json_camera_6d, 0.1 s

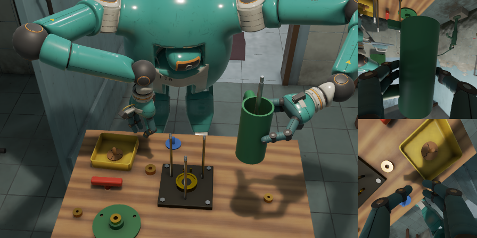R -115 35 1377, -7 69 72, -71 -55 45, 20, tips 0 -19 146, 12 18 147, -12 18 147. L 191 21 1071, -90 42 -14, 39 62 -68, 67, tips 0 43 145, 12 -40 146, -12 -42 147. Base. Camera 1049, -1 -74 -67
{"right": {"position": [-0.115, 0.035, 1.377], "rotation": [-0.702, 0.478, -0.528, -0.708, -0.545, 0.448], "gripper": 0.020, "thumb": [0.000, -0.019, 0.146], "index": [0.012, 0.018, 0.147], "middle": [-0.012, 0.018, 0.147]}, "left": {"position": [0.191, 0.021, 1.071], "rotation": [0.203, 0.663, 0.721, 0.395, 0.618, -0.679], "gripper": 0.067, "thumb": [0.000, 0.043, 0.145], "index": [0.012, -0.040, 0.146], "middle": [-0.012, -0.042, 0.147]}, "base": [0.000, 0.000, 0.000]}

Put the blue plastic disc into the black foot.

{"right": {"position": [-0.063, 0.028, 1.391], "rotation": [-0.631, 0.520, -0.576, -0.771, -0.498, 0.396], "gripper": 0.020, "thumb": [0.000, -0.019, 0.146], "index": [0.012, 0.018, 0.147], "middle": [-0.012, 0.018, 0.147]}, "left": {"position": [0.191, 0.018, 1.071], "rotation": [0.199, 0.660, 0.725, 0.395, 0.623, -0.675], "gripper": 0.052, "thumb": [0.000, -0.005, 0.127], "index": [0.012, -0.001, 0.134], "middle": [-0.012, 0.000, 0.135]}, "base": [0.000, 0.000, 0.000]}
